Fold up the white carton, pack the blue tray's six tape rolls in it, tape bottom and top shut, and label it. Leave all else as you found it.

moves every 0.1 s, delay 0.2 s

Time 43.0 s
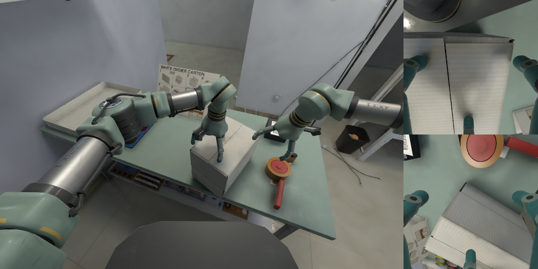C546 R575618354490597524428509431128t500428646i562536646m438536647e627547288 L510619353494600501402494517131t500573647i564463646m438460646e449562325 E500546

R537544494490535499500 Lm503507502
R530546496489535499500 Lm503507502
R524547498489535500500 Li497502501m503507501
R516548502489535500500
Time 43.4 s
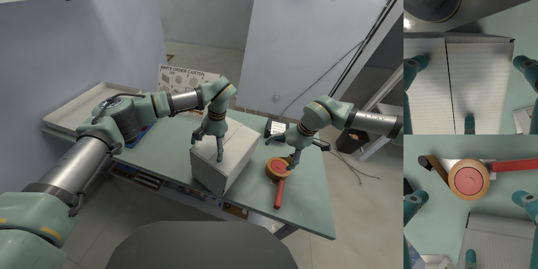C546 R588632351498599514407504464128t500428646i562536646m438536647e627553287 L510619353494600501402494517130t500573647i563464647m437462647e448562325 E500546

R510547504489534501500
R505536504492526501500
Li498500501
hold
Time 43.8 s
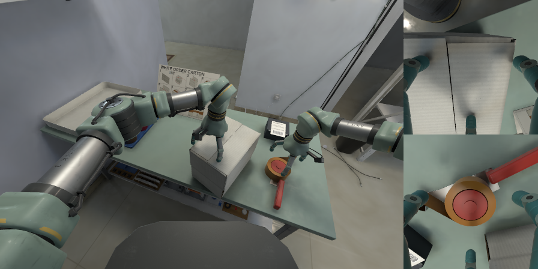C546 R593648352500600501400500501128t500428646i562536646m438536647e622562292 L510619353494600501402494517129t500573647i562465647m437464647e449562325 E500546

R499500499500502500500 Li498500501
hold
Li499500501m503504501
R498503501
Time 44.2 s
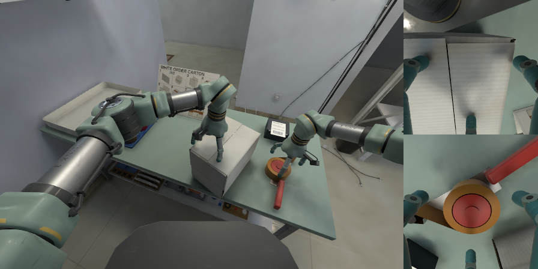C546 R593650352500600500400500506128t500428646i562536646m438536647e622563293 L510619353494600501402494517129t500573647i562464647m437465647e449561325 E500546

R495514504 Lm503503501
R494524506t500506500i495497500m504498500 Li499499501
R494531505
R497532502t500505500i496498500m504498500 Li500499501
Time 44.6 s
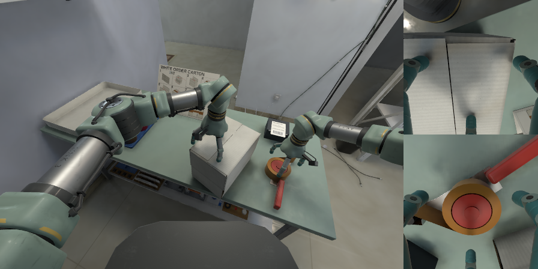C546 R592653353500600500400500506126t500429646i561535646m438536647e620565295 L510619353494600501402494517129t500573647i562464647m437464647e449561325 E500546

R498531500t500505501i491495501m508495501
R500526499t500498500i500500501m501499500e488515506 Li500499500m502503501
R499516499t500503501i493496501m508495501
Rt500499500i504502500m498501500
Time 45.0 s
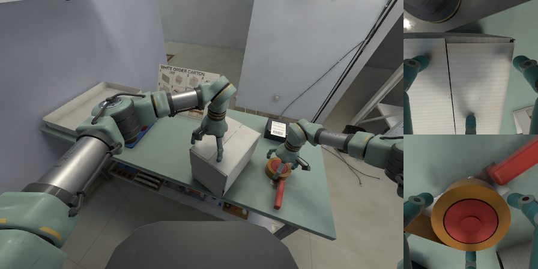C546 R592664354500600500400500506111t500435647i554531647m445532647e616572296 L510619353494600501402494517129t500573647i563464647m437464647e449561325 E500546

hold
R499500499t500505499i496498499m503498499
Rt500513499i491495499m508495499 Lm502502501
Rt500513500m509495500
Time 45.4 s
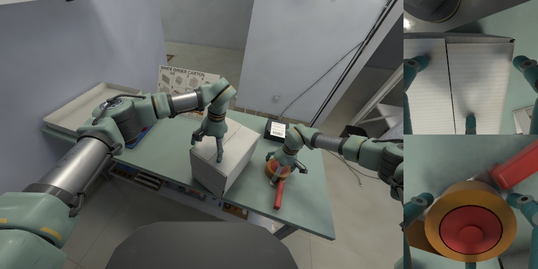C546 R592667354500600500400500506112t500435647i555532647m445532647e615573297 L510620353494600501402494517129t500573647i563464647m437464647e449562325 E500546

Rt500505501i493496501m507496501
Rt500519499i473484497m526485497 Li501499500m501502501
Rt500534495i456474489m543475489
Rt500538492i452472485m548473485
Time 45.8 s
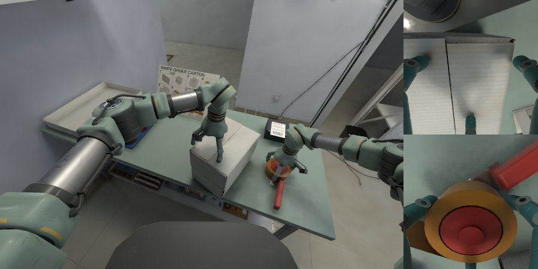C546 R592667354500600500400500506101t500441647i551529647m449529647e615573297 L510620353494600501402494517129t500573647i563464647m437464647e449562325 E500546

Rm547473485
hold
Rt500537493
Rm546472485
Lm500502500
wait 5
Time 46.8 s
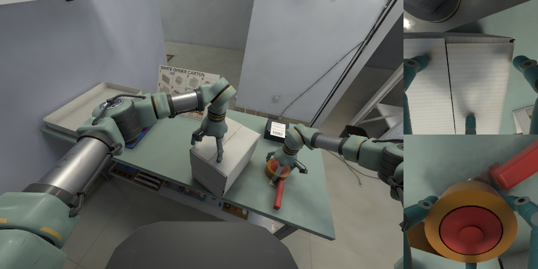C546 R592667354500600500400500506099t500443647i550529647m450529647e615573297 L510620353494600501402494517129t500573647i563464647m437464647e449562325 E500546

R499498500 Lm499502501
Li501499501
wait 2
Li502499500
Lm499501500
R499491500
R498473500
R497452504500502502500 Lm498501499
R494435510499508510500
R491427517497514518500
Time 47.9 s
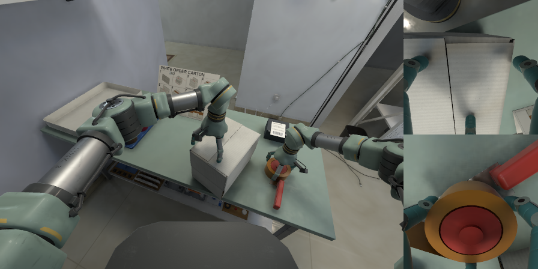C546 R592663354500600500400500506099t500443647i550530647m450529647e617570296 L510620353494600501402494517129t500573647i563463647m438464647e448562324 E500546

R487425523496518525500
R486425526496520528500
R484426528497521530500 Li502500499
R484429529497522531500 Lm499502500
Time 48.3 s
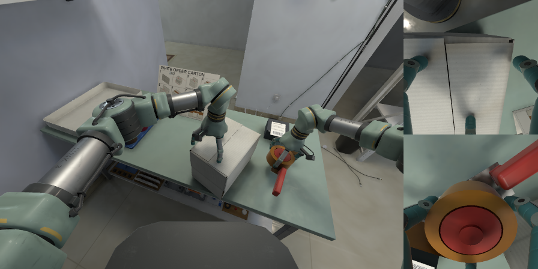C546 R589644359485599499403485518099t500443647i550530647m450529647e619563295 L510620353494600501402494517130t500573647i563463647m437463646e449562324 E500546

R483432529497523531500
R483437529496523531500 Lm499502501
R483443529496523531500
R483449529496523532500 Li501500501
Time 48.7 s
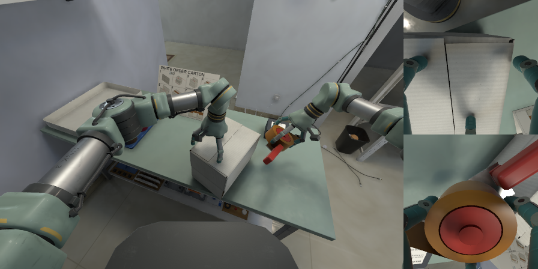C546 R583619370450586504423453544099t500443647i549529647m450529647e618559297 L510620353494600501402493517131t500573647i564463646m437464646e448562324 E500546

R483455528496523532500
R482461528496523532500
R482466528497523531500 Li501501501
R482471528497523531500
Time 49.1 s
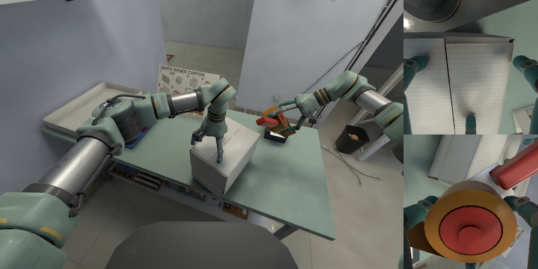C546 R578604378428568515453436560099t500443646i549529647m450529647e617560298 L510620353494600502402493517130t500573647i563463646m437464647e448562324 E500546

R482476528497523531500
R481480528496523532500
R480486527496523532500
R480491527496523532500
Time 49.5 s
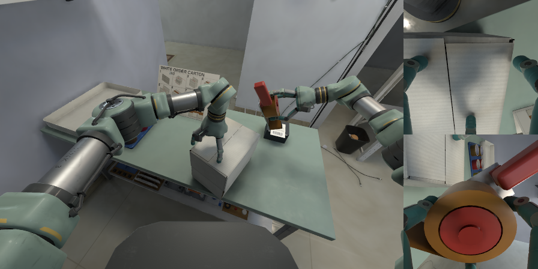C546 R571593390415538536498429570099t500443646i549529647m450529647e615569298 L510620353494600501402494517130t500573647i563463647m437464647e448562324 E500546

R479496527497523532500 Lm499501500
R482499524497521528500
R487500516498515519500 Li501501500
hold
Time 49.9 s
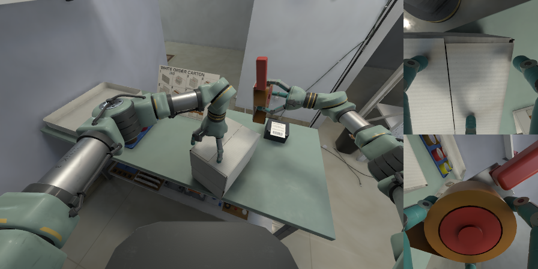C546 R565590400418509556540439568099t500442646i549529647m450529647e612582296 L510620353494600501402494517130t500573647i563463647m437464647e448562324 E500546

Ri455471485
hold
hold
Li501502501
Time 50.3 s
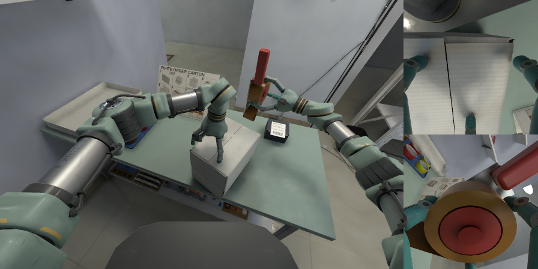C546 R563590403423501564553446565099t500442646i549529647m450529647e611585295 L510620353494600501402494517130t500573647i563463646m437463647e449562324 E500546

hold
hold
R498498498
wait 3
R497513496
R496528494500500501500 Li500502500
R496542492
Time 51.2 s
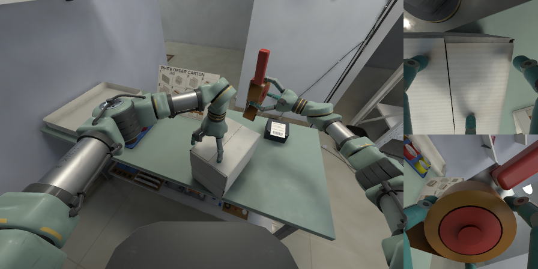C546 R563591403423501564554446565099t500442646i549529647m450529647e611586295 L510620353494600501402494517130t500573647i563463647m437464647e449562324 E500546

R496543492
R493535489
R489523486500499500500 Lm499501500
R486511483
